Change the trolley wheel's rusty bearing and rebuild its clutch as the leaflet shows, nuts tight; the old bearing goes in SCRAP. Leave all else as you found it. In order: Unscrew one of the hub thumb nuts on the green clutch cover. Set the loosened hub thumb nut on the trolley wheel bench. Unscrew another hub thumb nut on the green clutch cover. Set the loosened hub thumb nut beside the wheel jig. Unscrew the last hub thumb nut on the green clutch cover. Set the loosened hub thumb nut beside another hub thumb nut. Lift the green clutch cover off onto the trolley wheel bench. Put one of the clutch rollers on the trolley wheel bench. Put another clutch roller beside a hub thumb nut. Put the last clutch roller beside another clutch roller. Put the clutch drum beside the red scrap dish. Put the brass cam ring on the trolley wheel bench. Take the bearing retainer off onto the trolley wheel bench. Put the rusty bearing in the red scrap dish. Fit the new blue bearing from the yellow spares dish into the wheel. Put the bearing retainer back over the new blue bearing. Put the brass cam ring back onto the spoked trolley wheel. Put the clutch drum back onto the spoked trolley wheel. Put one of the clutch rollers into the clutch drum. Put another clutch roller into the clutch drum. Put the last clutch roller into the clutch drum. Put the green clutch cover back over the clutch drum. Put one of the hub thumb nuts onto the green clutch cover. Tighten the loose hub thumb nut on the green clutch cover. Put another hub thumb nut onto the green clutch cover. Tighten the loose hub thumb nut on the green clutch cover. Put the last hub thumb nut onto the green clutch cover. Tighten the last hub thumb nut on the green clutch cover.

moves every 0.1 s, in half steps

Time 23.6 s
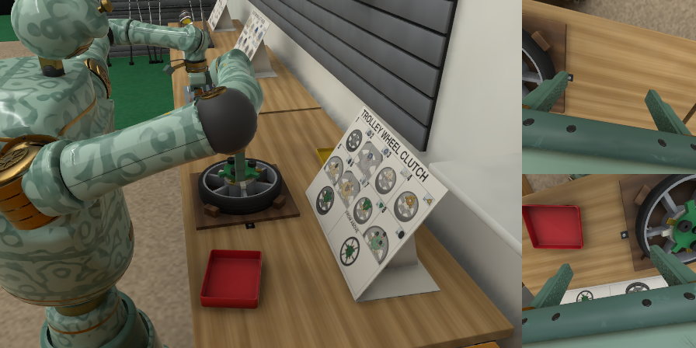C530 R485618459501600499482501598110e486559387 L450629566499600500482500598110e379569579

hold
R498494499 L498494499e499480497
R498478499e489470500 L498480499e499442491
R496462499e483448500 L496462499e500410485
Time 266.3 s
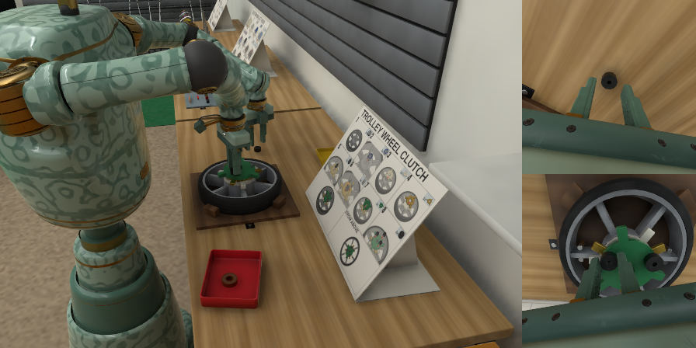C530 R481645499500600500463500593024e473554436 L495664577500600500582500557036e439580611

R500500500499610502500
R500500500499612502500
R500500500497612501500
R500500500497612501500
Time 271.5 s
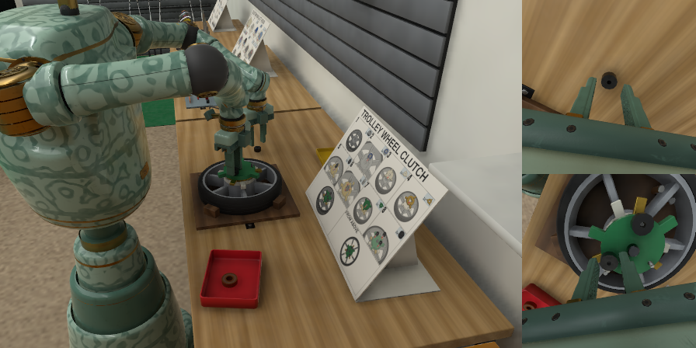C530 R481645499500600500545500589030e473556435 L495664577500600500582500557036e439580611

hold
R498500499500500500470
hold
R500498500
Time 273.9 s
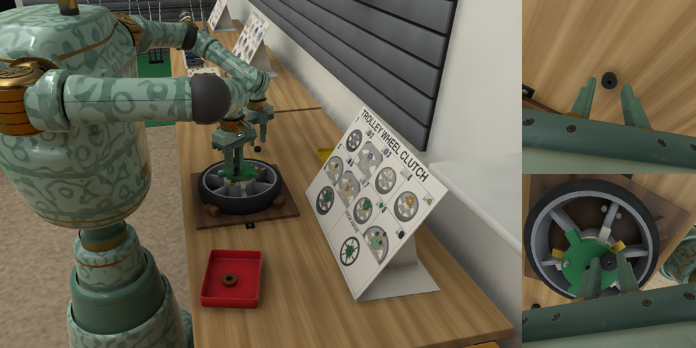C530 R481645499500600500426500432022e474567430 L495664577500600500582500557036e439580611

R499500497499614502500e499530491
R498500499500606500500
R498500499500568500500
R500500500500528500500
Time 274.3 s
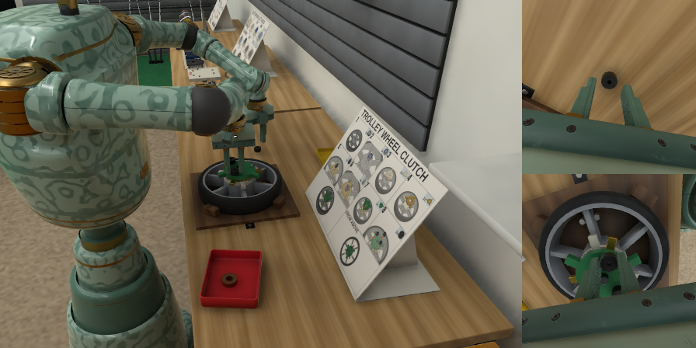C530 R481645499500600500401500485024e474572429 L495664577500600500582500557036e439580611

hold
hold
R500500500499532502500
R500500500499556502500
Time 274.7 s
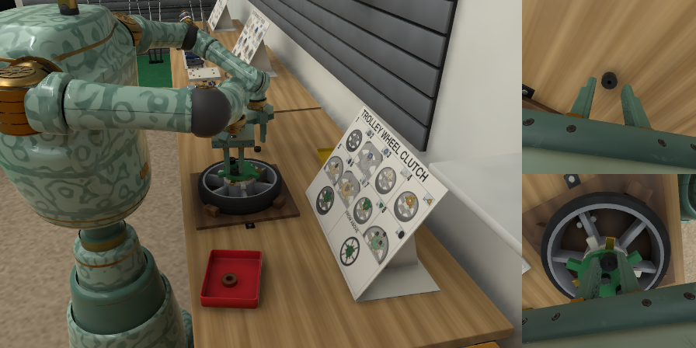C530 R481645499500600500400500501024e474573429 L495664577500600500582500557036e439580611

R500500500500542500500
hold
hold
hold
R500500500500500500510
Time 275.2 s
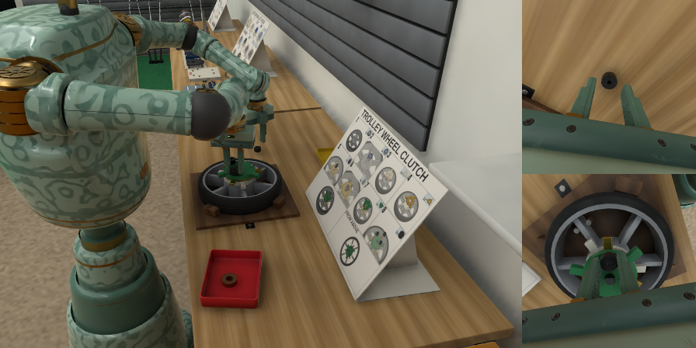C530 R481645499500600500401500513023e474574428 L495664577500600500582500557036e439580611

R500500500500500500507
hold
hold
hold
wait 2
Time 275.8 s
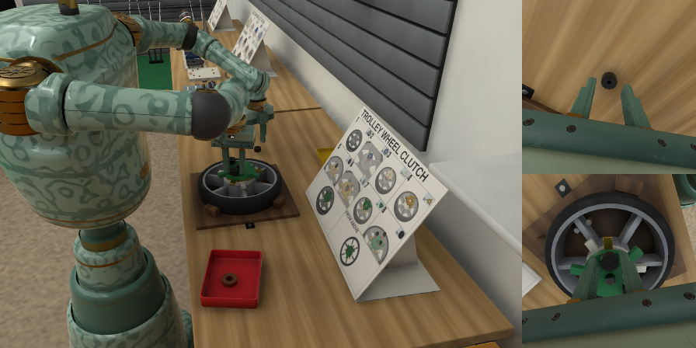C530 R481645499500600500401500513030e474574428 L495664577500600500582500557036e439580611

L500512500
L498524499
L498524499
L500518500
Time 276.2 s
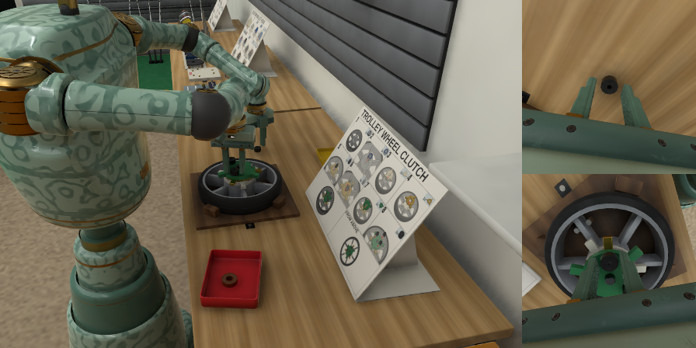C530 R481645499500600500401500513030e474574428 L495668577500600500582500558036e439582610

L500510500
hold
hold
hold
L498498499500500500464
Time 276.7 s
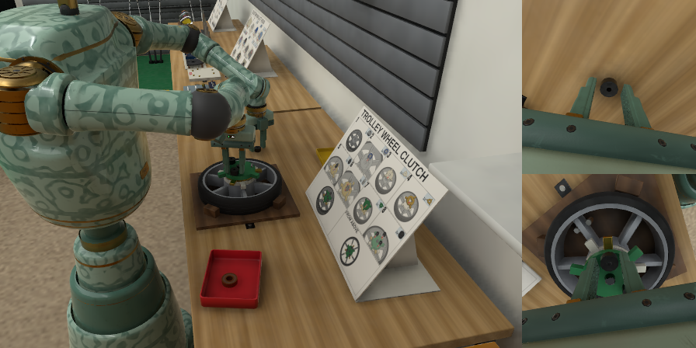C530 R481645499500600500401500513030e474574428 L495669577500600500582500557036e440582610

hold
hold
hold
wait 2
R498488499 L500490500
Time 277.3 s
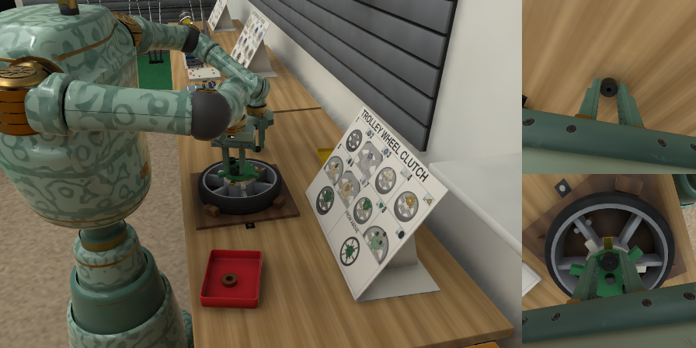C530 R481645499500600500401500513030e474574428 L495669577500600500582500557024e440582610

R498476493500498500500 L500474500500496500500
R504472458500482500500 L498440495500470500500
R509476418500466500500 L498410484500442500500e493460512
R511488386500458500500 L496408451499422502500
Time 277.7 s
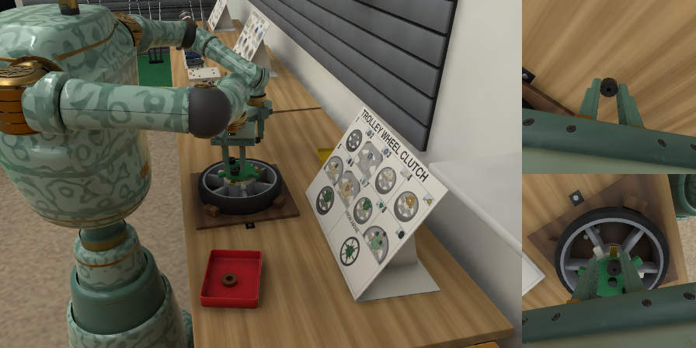C530 R482640491500600500400500500030e475569420 L495658576501600500568500574024e438577612

R513498370500456500500 L496420417499412502500
R515504364500454500500 L496442391501414503500
R513508365500454500500 L494462379499418502500
R511508373498458499500 L494470375499420502500
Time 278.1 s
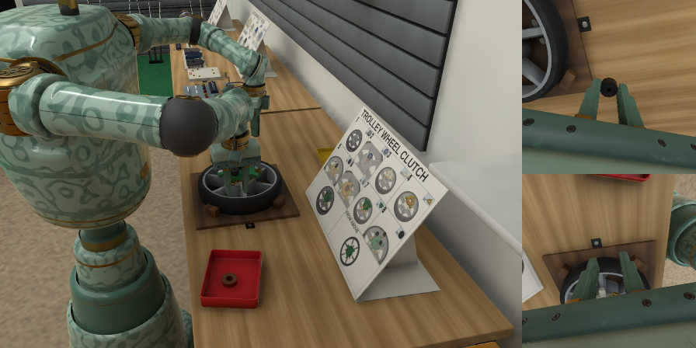C530 R484641463500600501405501468030e470565394 L494645554500600500511500599024e447575607

R509508390497464501500 L494472373500422500500
R506516425497474501500 L494474373500422500500
R503524460500484500500 L493476377498422499500
R501518486 L496482385498424499500
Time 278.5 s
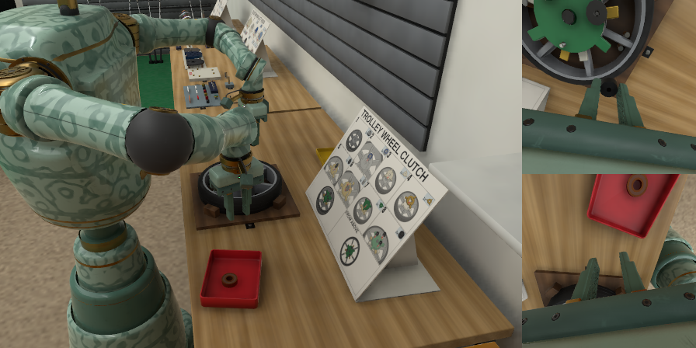C530 R486644446500600501414500449030e464564381 L493639527500600501455499589024e464573592

L496492397498434499500
R500498500498500499500 L495508425498450499500
L496520455498468499500
L498520482498484499500
